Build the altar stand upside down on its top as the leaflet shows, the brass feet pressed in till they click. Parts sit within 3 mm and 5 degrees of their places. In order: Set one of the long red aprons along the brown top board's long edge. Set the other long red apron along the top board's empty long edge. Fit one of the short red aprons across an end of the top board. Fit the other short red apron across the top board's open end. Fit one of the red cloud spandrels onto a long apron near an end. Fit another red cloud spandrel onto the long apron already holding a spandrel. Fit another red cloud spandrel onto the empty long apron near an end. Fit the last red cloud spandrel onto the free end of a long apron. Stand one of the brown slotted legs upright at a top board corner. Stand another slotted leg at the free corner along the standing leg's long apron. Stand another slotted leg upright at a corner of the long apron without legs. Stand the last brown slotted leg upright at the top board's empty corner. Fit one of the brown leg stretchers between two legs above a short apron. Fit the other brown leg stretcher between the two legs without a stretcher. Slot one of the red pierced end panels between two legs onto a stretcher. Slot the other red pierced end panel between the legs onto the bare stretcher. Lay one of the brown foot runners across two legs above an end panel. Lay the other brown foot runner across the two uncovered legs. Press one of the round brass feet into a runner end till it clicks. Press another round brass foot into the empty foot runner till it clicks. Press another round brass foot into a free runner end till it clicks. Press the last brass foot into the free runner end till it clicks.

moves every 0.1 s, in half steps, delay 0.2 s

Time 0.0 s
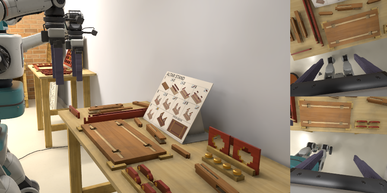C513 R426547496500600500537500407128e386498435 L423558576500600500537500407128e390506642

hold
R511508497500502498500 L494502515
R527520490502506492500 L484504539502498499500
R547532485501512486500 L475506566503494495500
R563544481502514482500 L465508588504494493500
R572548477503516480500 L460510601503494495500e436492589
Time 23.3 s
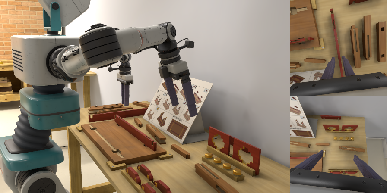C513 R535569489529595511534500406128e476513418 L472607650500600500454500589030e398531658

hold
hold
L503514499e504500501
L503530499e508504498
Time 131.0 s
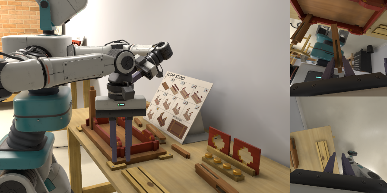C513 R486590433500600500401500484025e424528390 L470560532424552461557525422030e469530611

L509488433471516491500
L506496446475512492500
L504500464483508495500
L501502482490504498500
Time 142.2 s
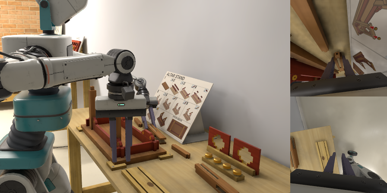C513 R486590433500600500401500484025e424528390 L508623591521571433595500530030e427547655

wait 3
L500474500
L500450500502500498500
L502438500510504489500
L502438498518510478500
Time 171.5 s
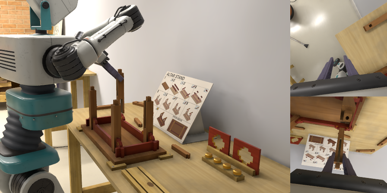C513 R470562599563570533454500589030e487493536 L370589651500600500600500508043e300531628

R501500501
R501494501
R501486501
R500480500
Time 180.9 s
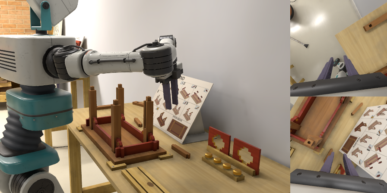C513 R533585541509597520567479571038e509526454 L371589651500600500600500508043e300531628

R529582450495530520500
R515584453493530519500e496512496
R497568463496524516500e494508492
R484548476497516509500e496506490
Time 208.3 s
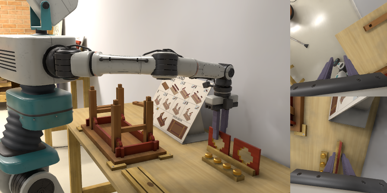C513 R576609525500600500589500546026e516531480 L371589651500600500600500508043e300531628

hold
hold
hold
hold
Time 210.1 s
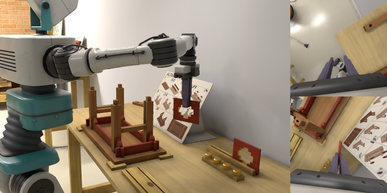C513 R539579545501600500555499584007e514517474 L371589651500600500600500508043e300531628

R409462548499468501500
R410462550501468501500
R412464548501468501500
R412464548500468503500
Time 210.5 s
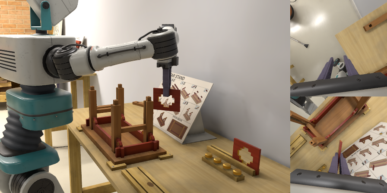C513 R519570556501600500533500594007e514512483 L371589651500600500600500508043e300531628

R409464548500466503500
R409464548500466500500e485468561
R410466550500468500500e481466565
R410468550501468501500
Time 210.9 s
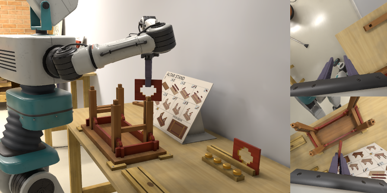C513 R499562566500600500508500600007e512506496 L371589651500600500600500508043e300531628

R410468550500468503500
R409470548499468501500
R408470550500468500500
R408472550501468501500
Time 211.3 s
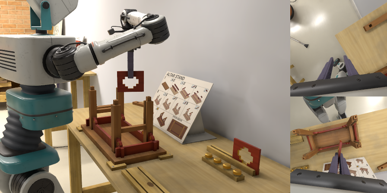C513 R479555577500600499483501599007e506500512 L371589651500600500600500508043e300531628

R412478548501470501500
R429490539501474501500
R448498528501480501500
R475502515
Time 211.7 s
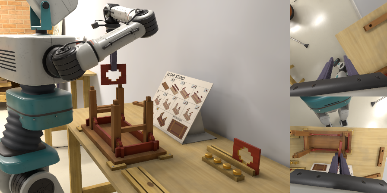C513 R459549588500600499460501592007e497497527 L371589651500600500600500508043e300531628

R493502504
hold
hold
R500510500
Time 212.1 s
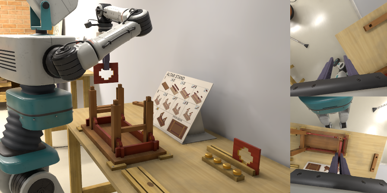C513 R454550591500600500454500589007e495497529 L371589651500600500600500508043e300531628

R500522500
R501528501
R501526501
R500518500
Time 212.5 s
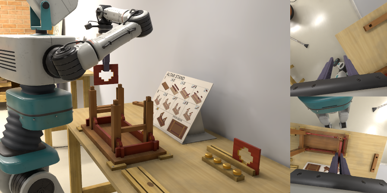C513 R454553591500600500454500589007e496499530 L371589651500600500600500508043e300531628

R500512500
R500506500
R500504500
R501502501
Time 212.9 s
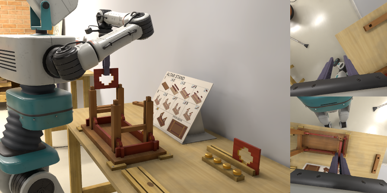C513 R454557591500600500454500589007e497500530 L371589651500600500600500508043e300531628

hold
hold
R497500500
R496500499
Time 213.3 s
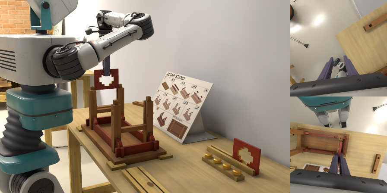C513 R455557591500600500454500589007e497500530 L371589651500600500600500508043e300531628

R497500497
R500500497
R504500499
R503502500
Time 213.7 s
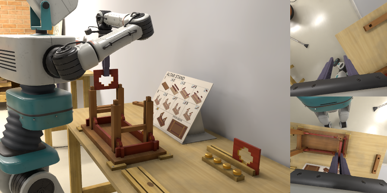C513 R454557591500600500454500589007e497500530 L371589651500600500600500508043e300531628

R501504501
R499504501
hold
R500500500
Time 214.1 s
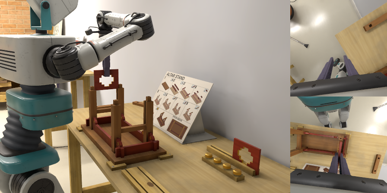C513 R454558591500600500454500589007e497500530 L371589651500600500600500508043e300531628

hold
R500502500
R500520500
R500540500
R500548500
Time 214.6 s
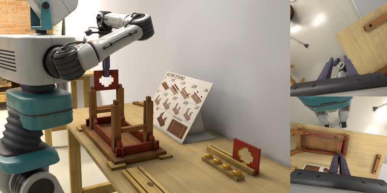C513 R454560591500600500454500589007e497501530 L371589651500600500600500508043e300531628

R500548500
R500548500
R500548500
R500548500
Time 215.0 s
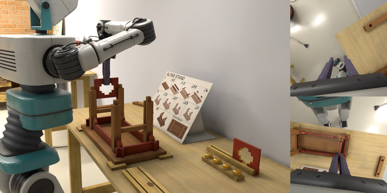C513 R454570591500600500454500589007e499506531 L371589651500600500600500508043e300531628

R500546500
R500530500
R500516500
R500508500
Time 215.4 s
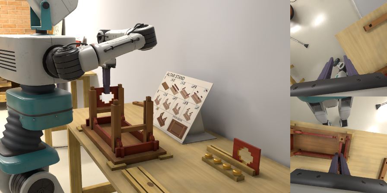C513 R454580591500600500454500589007e500511531 L371589651500600500600500508043e300531628

R500506500
hold
hold
R500502500500500500514
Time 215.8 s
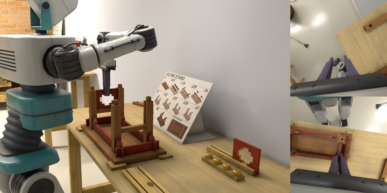C513 R454581591500600500454500589007e500511531 L371589651500600500600500508043e300531628

hold
hold
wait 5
R500476500
R504450499500498500500
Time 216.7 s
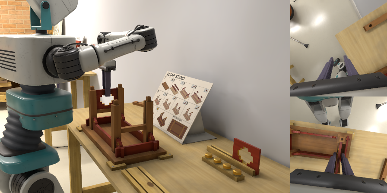C513 R454581591500600500454500589021e500511531 L371589651500600500600500508043e300531628

R515442490500494500500
R531448477499488499500
R557466461497480497500
R580486446496474499505
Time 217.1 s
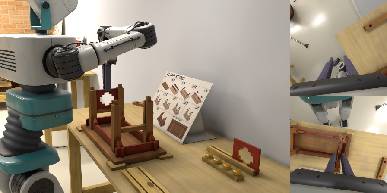C513 R457571589500600500452500587021e501507527 L370589651500600500600500508043e300531628

R589500439494470500500
R589506436493470499500e534512424
R588508438494472497500
R589508439494472497500
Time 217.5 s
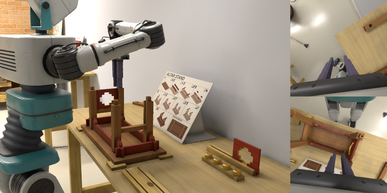C513 R474568577501600497435503576026e510509511 L371589651500600500600500508043e300531628

R591512438493470499500
R589514436493470499500
R588514438493470499500
R588514438493472499500
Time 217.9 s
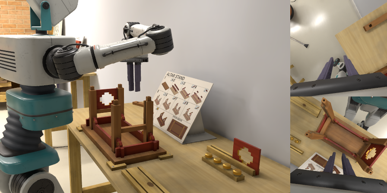C513 R494571563503600494420506559026e515514495 L371589651500600500600500508043e300531628

R589514439494472500500
R589516439494470500500e499512441
R589516439494470500500e496508446
R588516440493470499500
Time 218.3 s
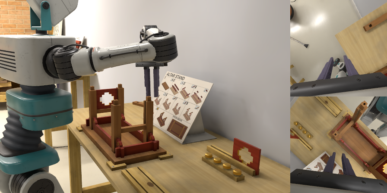C513 R514574550504599490409508540026e515518480 L371589651500600500600500508043e300532628

R588518440493470499500
R589518439494472500500
R589518439494472500500
R589518439493470502500
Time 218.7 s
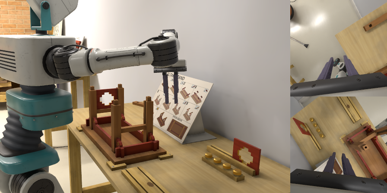C513 R533578536507599487402509518026e514521471 L371589651500600500600500508043e300532628

R587520439493470502500
R588522440493470499500
R588522441493472499500
R588522441493472502500e500502500
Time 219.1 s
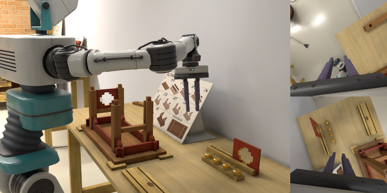C513 R553582522508598484400507495026e513524466 L371589651500600500600500508043e300532628

R588522440492470503500e503500511
R590522442493470502500e506502520
R588528443493470502500
R584528445493472502500
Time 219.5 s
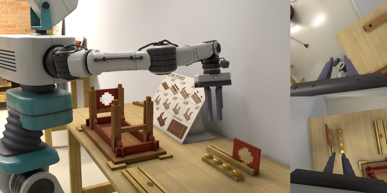C513 R573587509509598480404504473026e514524469 L371589651500600500600500508043e300532628

R566528458494476500500
R546526472496482499500
R524514487
R507504498499498499500
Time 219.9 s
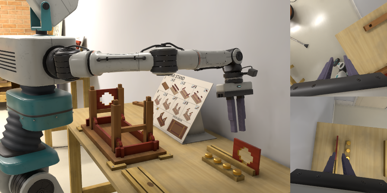C513 R588594497511597478410500456026e516527476 L371589651500600500600500508043e300532628

hold
hold
R501500501
hold
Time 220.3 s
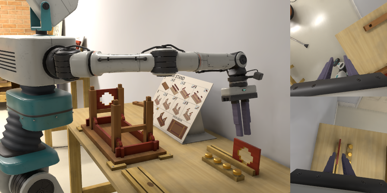C513 R590595496512597477411500454026e516527477 L371589651500600500600500508043e300532628

R501506499
R506520494
R507534490
R507542490
R507544490
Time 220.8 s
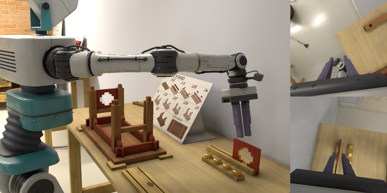C513 R591598495512597477411500454026e516529477 L371589651500600500600500508043e300532628

R505542489
R506532491
hold
R500502500
